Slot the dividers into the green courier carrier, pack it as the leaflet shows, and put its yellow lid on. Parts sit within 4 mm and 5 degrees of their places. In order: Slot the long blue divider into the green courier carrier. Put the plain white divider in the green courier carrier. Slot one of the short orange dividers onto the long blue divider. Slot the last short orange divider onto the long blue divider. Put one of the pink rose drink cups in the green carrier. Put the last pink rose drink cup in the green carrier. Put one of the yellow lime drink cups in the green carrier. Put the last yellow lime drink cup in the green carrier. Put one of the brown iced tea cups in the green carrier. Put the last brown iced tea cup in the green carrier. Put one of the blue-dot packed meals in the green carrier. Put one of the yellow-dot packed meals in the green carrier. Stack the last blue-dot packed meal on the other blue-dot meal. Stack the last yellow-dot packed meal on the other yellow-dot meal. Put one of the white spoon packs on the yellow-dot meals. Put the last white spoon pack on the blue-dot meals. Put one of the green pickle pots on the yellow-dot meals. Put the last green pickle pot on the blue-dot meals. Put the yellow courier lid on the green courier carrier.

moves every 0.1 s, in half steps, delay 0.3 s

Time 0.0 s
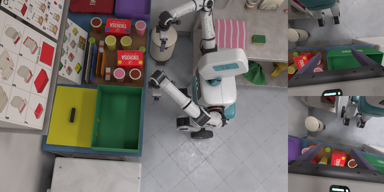C572 R543892467500600500502500400128e605843505 L530887377500600500502500400128e586837330

hold
R500496500 L500496500
R500488500e500488500 L500488500e500488500
R500478500e500476500 L500478500e500476500
R500468500e500466500 L500468500e500466500
R500460500e500462500 L500460500e500462500
R500450500e499458497 L500450500e499458502
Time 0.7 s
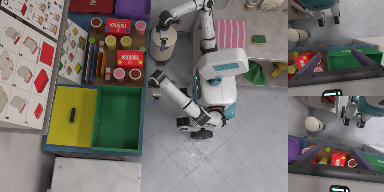C572 R543890467500600500502500400128e605842505 L530885377500600500502500400128e586836330

R500452500e499456497 L500452500e499458502
R500454500e501456498 L500454500e499458502
R500458500e500458500 L500458500e500458500
R500458500e500458500 L500458500e500458500
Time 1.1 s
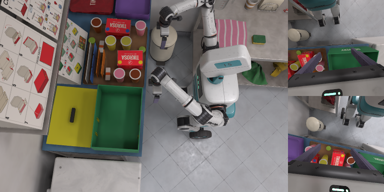C572 R543880467500600500502500400128e605834505 L530875377500600500502500400128e586828330

R500460500e500458500 L500458500e500458500
R500458500e500458500 L500458500e500458500
R500460500e500460500 L500462500e500458500
R500460500e500460500 L500460500e500460500
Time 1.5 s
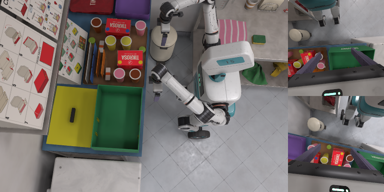C572 R543869467500600500502500400128e605822504 L530865377500600500502500400128e586817330

R500460500e500460500 L500458500e500460500
R500458500e500460500 L500458500e500460500
R500460500e500460500 L500460500e500460500
R500462500e500460500 L500462500e500460500
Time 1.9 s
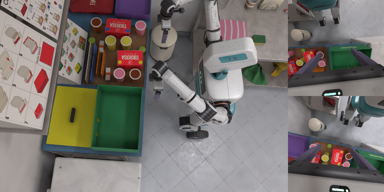C572 R543860467500600500502500400128e605813504 L530856377500600500502500400128e586808331

R500462500e500460500 L500462500e500460500
R500462500e500460500 L500462500e500460500
R500460500e500460500 L500460500e500460500
R500460500e499460502 L500462500e500460500
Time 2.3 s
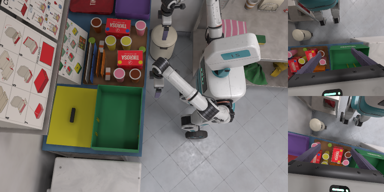C572 R543853467500600500502500400128e605806504 L530848377500600500502500400128e586801331

R500466500e501462504 L500468500e499460497
R500478500e501468504 L500478500e499464496
R500490500e501482503 L500488500e499480497
hold
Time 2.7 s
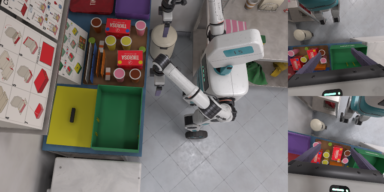C572 R543844467500600500502500400128e605798504 L530840377500600500502500400128e586792331

hold
hold
hold
B501500500
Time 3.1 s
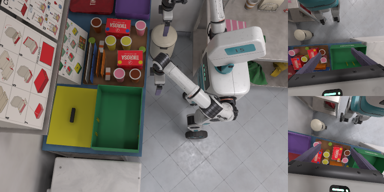C572 R543842467500600500502500400128e605793505 L530838377500600500502500400128e586788330

B508500502
B521500506
B535500509
B547501512
B555501514
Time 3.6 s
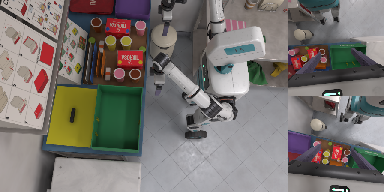C572 R541842466500600500503500400128e603793505 L529837376500600500503500400128e585788330

B559501515
B560501516
B558501515
B552500514
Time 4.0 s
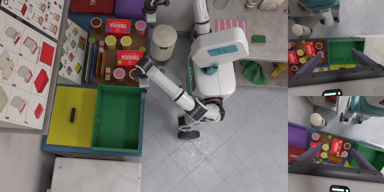C572 R513842461500600500507500400128e573793502 L505837370500600500507500400128e563788326

B543500511
B531500508
B518500505
B506500504
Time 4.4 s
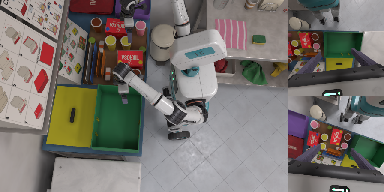C572 R489842455500600500511500401128e551793499 L484838364500600500511500401128e547788323

B499500511
B498500525
B500500540
L498502495 B501500552
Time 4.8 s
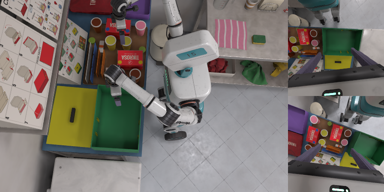C572 R482842453500600500513500401128e539793497 L479838362500600500513500401128e539788321

R497500497 B501500561
B501500568
B500500572
B500500572
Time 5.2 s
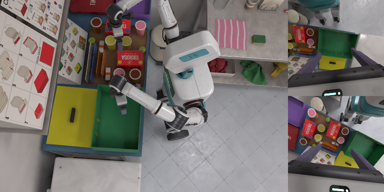C572 R475842439500600500525500403128e529793492 L484838348500600500526500403128e548788317

B500500569
R500500500 B500500562
B500500553
B500500542
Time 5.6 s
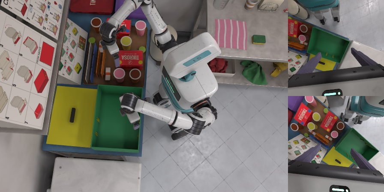C572 R468842411500600500548500412128e506793473 L499838326500600500548500412128e570788310

B500500529
R499500502 B500500514
R501500504 L497500503
hold
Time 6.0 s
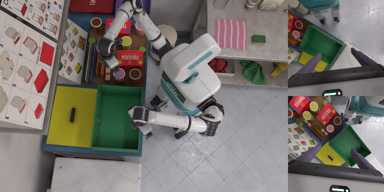C572 R467842396500600500559500419128e497793464 L508838315500600500559500419128e580788309

L499500502
hold
hold
hold
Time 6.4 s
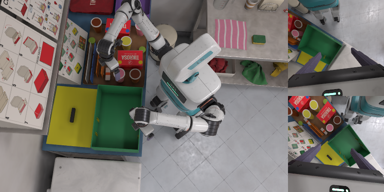C572 R467842396500600500560500420128e496793462 L509838315500600500560500420128e582788309

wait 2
R496498505500504500500
R486496516499512502500
R474494531496522505500
R466492547495530507500
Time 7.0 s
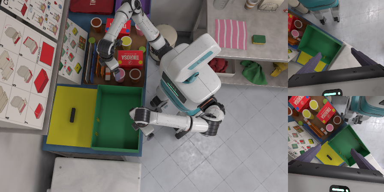C572 R467842395500600500560500420128e496793462 L509838315500600500560500420128e582788309

R458492564495540507500
R452494576494550506500e518516551
R447498589491558507500e522522557
R447506602492564506500e520534562
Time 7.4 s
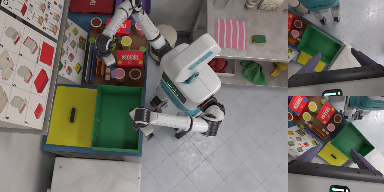C572 R462841402497600498547500412128e497795467 L509838315500600500560500420128e582788309

R450516612490568503500e517544565
R453528615489572500500e517550565
R457542614488574498500
R462556607489574494500
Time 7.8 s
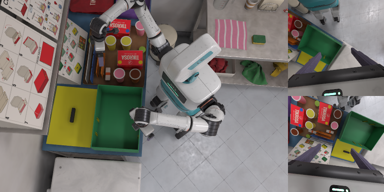C572 R450841424490599494499494400128e502803484 L509838315500600500560500420128e582788309

R466570596489572490500
R471582581489570488500e493578542
R475590563494566487500e486584533
R478596545497560484500e480580520
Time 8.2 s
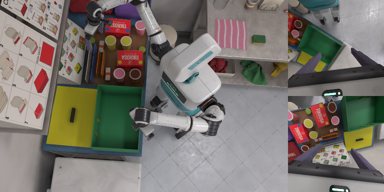C572 R441851448489599490447485417128e504818497 L509838315500600500560500420128e582788309

R478596526497556484500e475576510
R480590508501550485500e470568500
R482582491505544487500e467564492
R481572481506538489500e461558484
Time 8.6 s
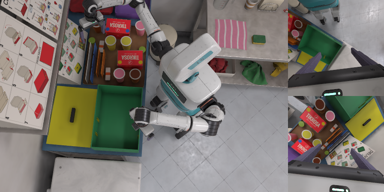C572 R436871460494599487413489452128e500836502 L509838315500600500560500420128e582788309

R480562474507532492500e461546480
R481552470508528494500e462538476
R482540468510524497500e466532475
R485530469509520499500e470524477
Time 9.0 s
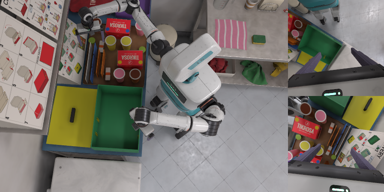C572 R432886459499599490402497480128e494846500 L509838315500600500560500420128e582788309

R486522474508516501500e476514479 Le501498498
R487516476506514502500e480510484
R490508481504510501500e485506488
R495506490504504501500
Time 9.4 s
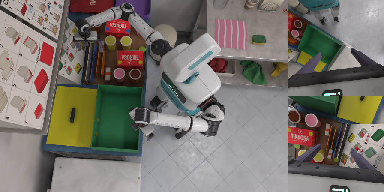C572 R428896452501600496400501499128e486853494 L509837315500600500560500420128e582787309

hold
R500500500500500500500
R500500500
hold
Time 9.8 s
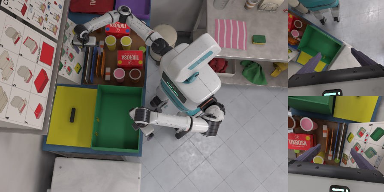C572 R426898448500600500400500506128e483854491 L509838315500600500560500420128e582787309

R500500500500500500460
R500504500500500500460 L514500490500496500500e514506486
R500510500500500500460 L538500475500490500500e535508466
R501528498 L560500462500486500500e558502461
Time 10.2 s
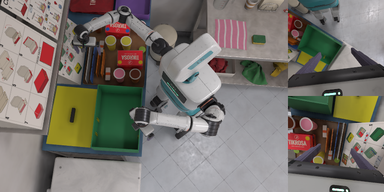C572 R426898448500600500400500506128e483854491 L509838315500600500560500420128e582787309

R501552498499502502460 L574498454500482500500e570504453
R500566500499502502460 L581498457500478500500e575512450
R499566502500500500460 L584500460501476498500e577520451
R500554500500498500460 L587500465501476498500e577522457
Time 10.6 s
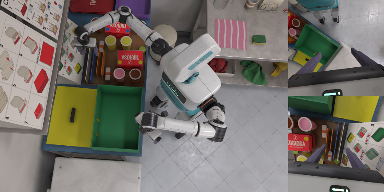C572 R426903448500600500400500506088e483855492 L519838309500600500566500425128e589788303

R500538500500500500462 L587500469501476498500e578524466
R500522500 L589500476501476498500e575532467
R500512500 L591500482501474498500e573536469
L587500488501474498500e566538470
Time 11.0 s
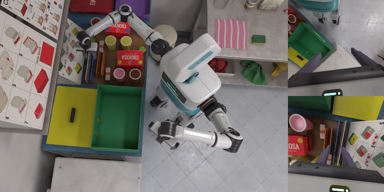C572 R426917448500600500400500507048e485855494 L540838300499600500580501440128e611793291

L580498495499478497500e559534478
L565498497499484497500e543530486
L544500501501490498500e524526485
L523500500e510518489
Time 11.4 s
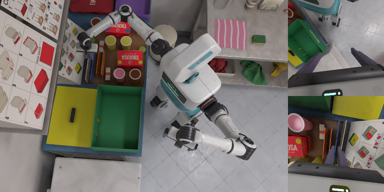C572 R426918448500600500400500507014e485855494 L559838297499600500590501456128e626801284

L509500499501498498500e502506494
hold
hold
R500504500
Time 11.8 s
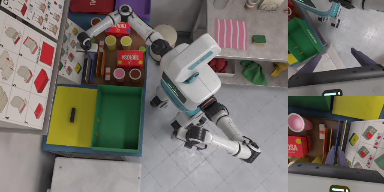C572 R426918448500600500400500507014e485855494 L565838296500600500592500460128e630805282

R500522500
R499544502500498500500
R499556502
R500560500
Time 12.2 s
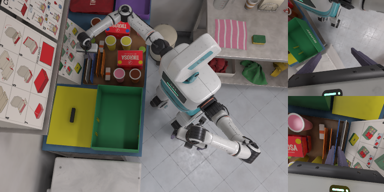C572 R426919448500600500400500507014e485855494 L565838297500600500592500461128e630805282

R499560497
R498560499
R500558500
R500554500
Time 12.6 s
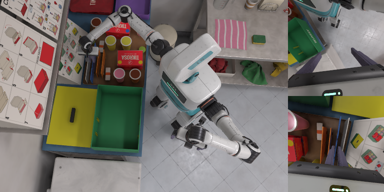C572 R426933448500600500400500506014e485857493 L565838297500600500592500461128e630805282

R500544500
R500532500499500502486
R500516500
R500506500
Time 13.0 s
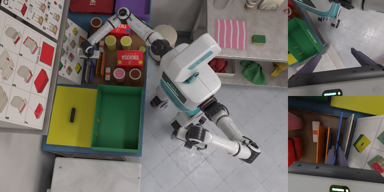C572 R426944448500600500400500506014e484859492 L565838297500600500592500461128e630805282

R500502500
hold
hold
hold
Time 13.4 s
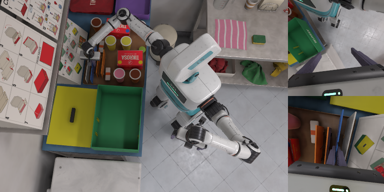C572 R426947448499600500400499506004e484860492 L565838297500600500592500461128e630805282

hold
R500476500
R500448500
R500424500
R501412498
R503402492
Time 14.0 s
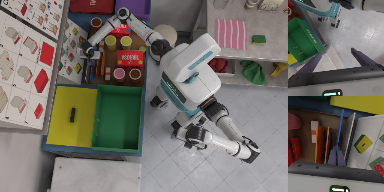C572 R426942448499600500400499506003e484858493 L565838297500600500592500461128e630805282

R507396486
R513396471
R518404455501498498500
R523422440501486498500e468506470
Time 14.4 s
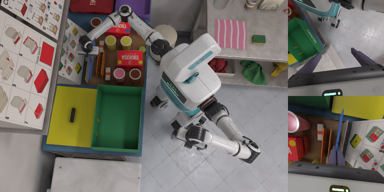C572 R426921447499600500400499506003e485855494 L565838297500600500592500461128e630805282

R528438427501472498500e463506461
R533454414500466500500
R536470405500464500500
R538484399499466497500
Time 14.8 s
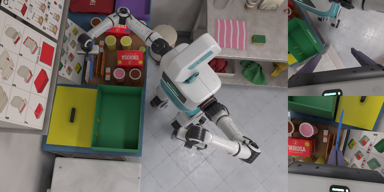C572 R431903434499600500400500496003e480856488 L565838297500600500592500461128e630805282

R539492397499468497500e461504437
R539496395500470500500e463484436
R539498395500470500500e466472435
R541500398498470499500e470468436
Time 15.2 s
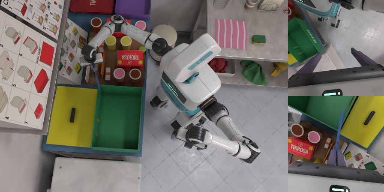C572 R438898415500600500404500473003e473859478 L565838297500600500592500460128e630805282

R539500397498470499500e475466432 Le500502500
R539500397498470499500e477478422
R539498395498470499500e481478415
R541500396498470499500e487476412
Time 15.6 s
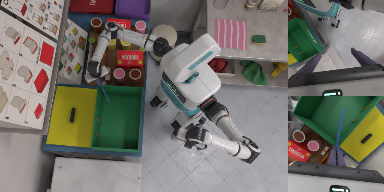C572 R448898390500600501414500449003e464852460 L565838297500600500592500461128e630805282

R539498397498470499500e492480408
R541498398498470499500
R541500398497470501500
R539500397497474501500
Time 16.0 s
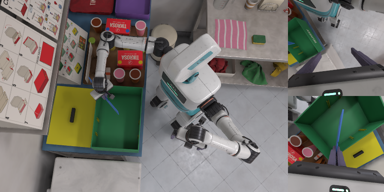C572 R455898370500600501426501433003e461849445 L565837296500600500592500460128e630805282

R539500397500478500500
R539502397500478500500
R538506399497476501500
R535510408497474501500
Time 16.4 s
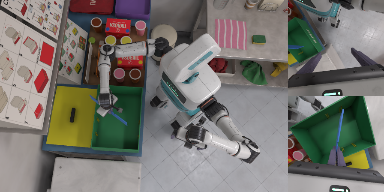C572 R465898344501600501443501418003e463846417 L565838297500600500592500461128e630805282

R530514422497472501500
R519518445497476501500
R511520470497484501500
R503514486498492499500
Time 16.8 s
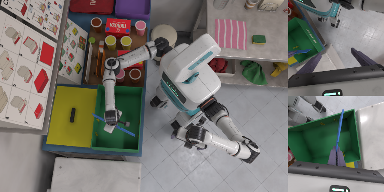C572 R472899326501600501458501409003e469846402 L565838296500600500592500461128e630805282

R499506496
R500502500
hold
hold
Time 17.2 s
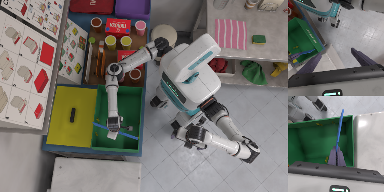C572 R474903320501600500468500405003e473847394 L565838297500600500592500460128e630805282

R499516502
R497532501
R497540501
R500538500499496502500
R501536503499484502500
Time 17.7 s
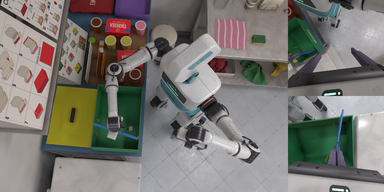C572 R474904320500600500468500405003e473848394 L565838297500600500592500461128e630806282

R501534503500472500500
R501532504500466500500
R499532504500470500500
R499530502500482500500
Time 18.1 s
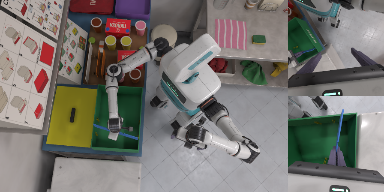C572 R474913320500600500473500404003e472852395 L565838297500600500592500461128e630806282

R500528500
R501526498
R501528498
R502538501
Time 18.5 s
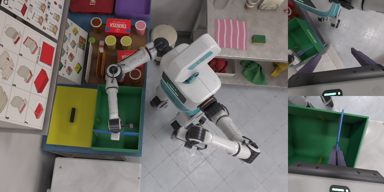C572 R474920321500600500493500400003e472856396 L565838297500600500592500461128e630806282

R500550500
R500558500
R500562500
R500560500
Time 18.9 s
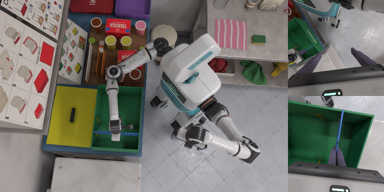C572 R474927321500600500494500400003e472859396 L565838297500600500592500461128e630806282

R500552500
R500540500
R499528502500500500511
R500516500
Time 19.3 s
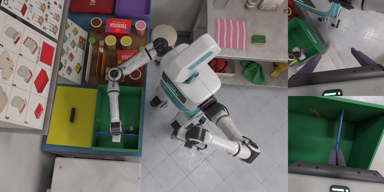C572 R474940321500600500494500400003e473865396 L565838297500600500592500461128e630806282

R500508500
hold
hold
hold
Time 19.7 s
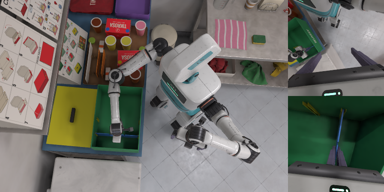C572 R474947321500600500494500400014e474869395 L565838297500600500592500461128e630806282

hold
hold
R500476500
R500450500
R500434500
